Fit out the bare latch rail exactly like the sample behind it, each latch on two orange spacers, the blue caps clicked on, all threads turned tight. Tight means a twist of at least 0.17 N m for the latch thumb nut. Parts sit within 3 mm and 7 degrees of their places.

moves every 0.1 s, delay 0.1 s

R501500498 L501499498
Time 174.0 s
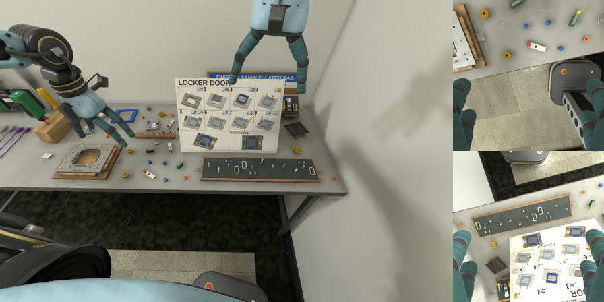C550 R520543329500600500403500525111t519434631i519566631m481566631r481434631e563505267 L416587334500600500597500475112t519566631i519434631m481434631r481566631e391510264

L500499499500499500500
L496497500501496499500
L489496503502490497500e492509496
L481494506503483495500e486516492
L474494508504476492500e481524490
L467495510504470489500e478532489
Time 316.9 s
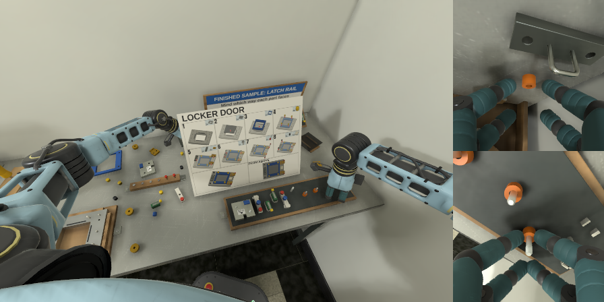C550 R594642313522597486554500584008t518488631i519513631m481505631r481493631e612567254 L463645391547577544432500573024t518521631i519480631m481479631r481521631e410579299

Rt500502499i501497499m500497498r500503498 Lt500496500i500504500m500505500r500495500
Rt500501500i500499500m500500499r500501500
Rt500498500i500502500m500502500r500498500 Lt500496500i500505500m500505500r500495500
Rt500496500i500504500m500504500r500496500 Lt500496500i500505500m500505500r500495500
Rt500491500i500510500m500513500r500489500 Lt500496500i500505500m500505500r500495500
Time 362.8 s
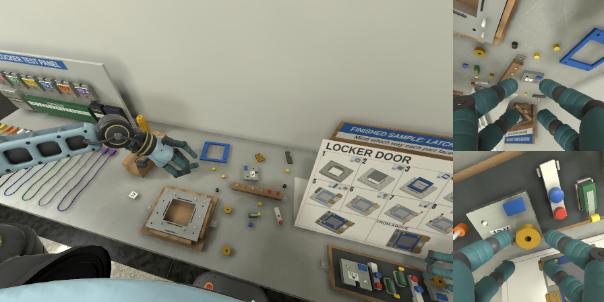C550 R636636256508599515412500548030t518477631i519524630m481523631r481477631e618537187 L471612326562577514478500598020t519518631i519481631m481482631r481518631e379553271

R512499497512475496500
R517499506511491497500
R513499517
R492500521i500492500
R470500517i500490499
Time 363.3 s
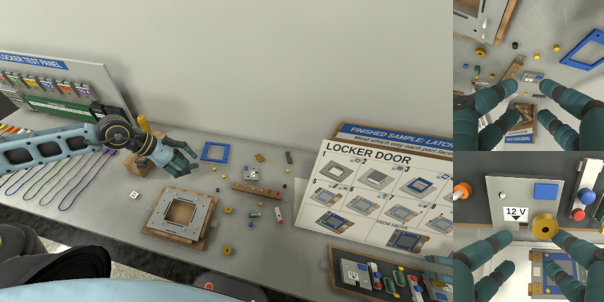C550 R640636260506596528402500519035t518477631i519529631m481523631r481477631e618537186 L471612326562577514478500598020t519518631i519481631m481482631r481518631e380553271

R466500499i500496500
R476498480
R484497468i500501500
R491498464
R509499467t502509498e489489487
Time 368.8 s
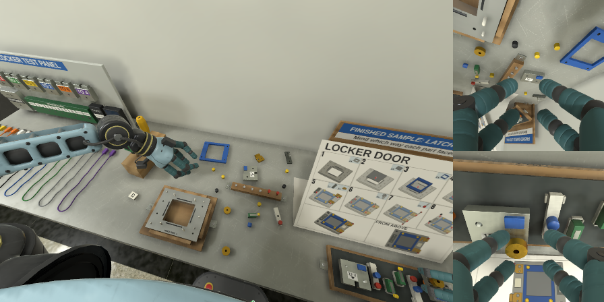C550 R631636251506596529402500519031t518475631i519523631m481523631r481477631e614530183 L471612326562577514478500598020t519518631i519481631m481482631r481518631e379553271

R523501518t500501500
R510502519t500499500
R504500513
Rt500499500i500493499
Ri500489499
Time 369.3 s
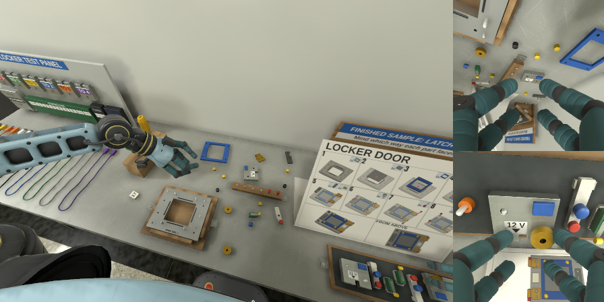C550 R639636255505596528402500519038t519477631i519532632m481523631r481477631e617533185 L471612327562577514478500598020t519518631i519481631m481482631r481518631e380553272

Ri500488498
Ri500486498
R503500501i500484497
R507500510i500482497
R509500521i500481496
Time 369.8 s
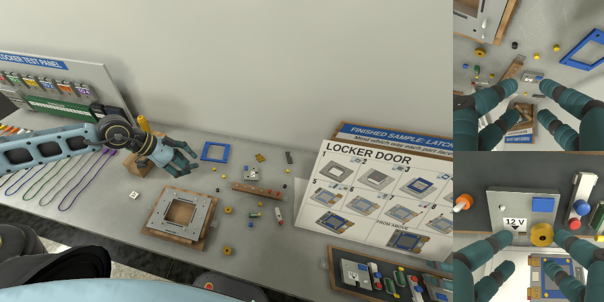C550 R639636256505596528402500519038t519477631i519532632m481523631r481477631e617534185 L471612326562577514478500598020t519518631i519481631m481482631r481518631e380553271

R493501523i500480496
R471501517i500481495
R465500499i500494498
R474498482i500506502
R483497470i500510503
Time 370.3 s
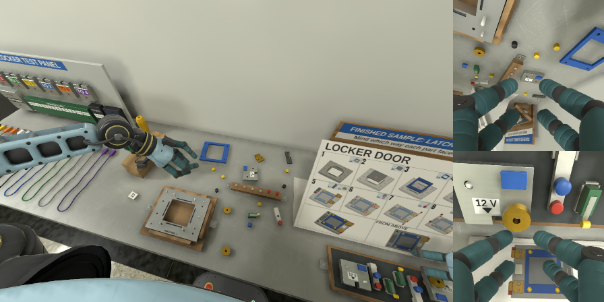C550 R631636261506596528402500519020t519477631i519513628m481523631r481477631e618536187 L471612326562577514478500598020t519518631i519481631m481482631r481518631e379553271

R489498465
R506499466t501508499i500505501e488486486
R527498476t501512498e495498493
R533499498
R524501518t500501500
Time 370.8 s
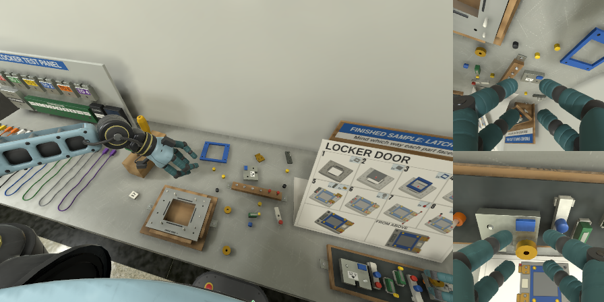C550 R635635251506596529402500519028t518477631i519522631m481523631r481477631e614529183 L471612326562577514478500598020t519518631i519481631m481482631r481518631e379553271

R515502531
R510501534t500498501
R494501531t500499500
R472501521i500488498
R466500501i500494499
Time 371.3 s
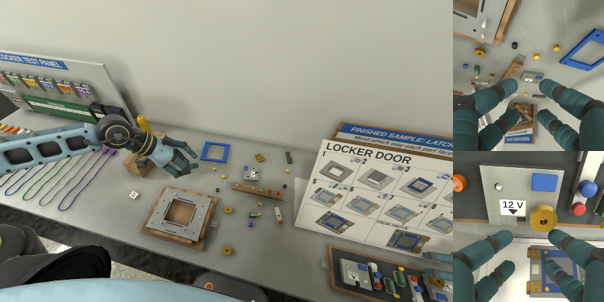C550 R638636261505596528402500519032t518477631i519526631m481523631r481477631e618536188 L471612326562577514478500598020t519518631i519481631m481482631r481518631e379553271

R474498481i500499500
R483497468
R489498464
R506499467t501508499e489487488
R527498477t501512498e495498492
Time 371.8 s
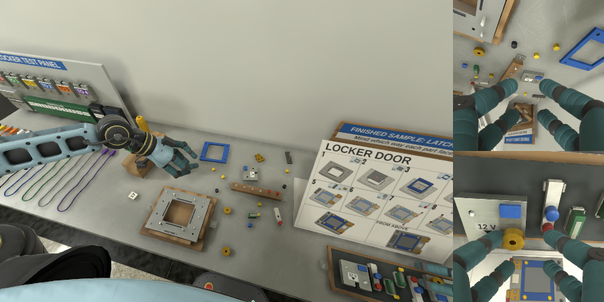C550 R629636253506596529402501519037t518470632i519523631m481523631r481477631e614530184 L471612326562577514478500598020t519518631i519481631m481482631r481518631e378553270

R533499498
R525501518t500501500
R515502531t500499500
R510500534
R493500532t500499500i500491499
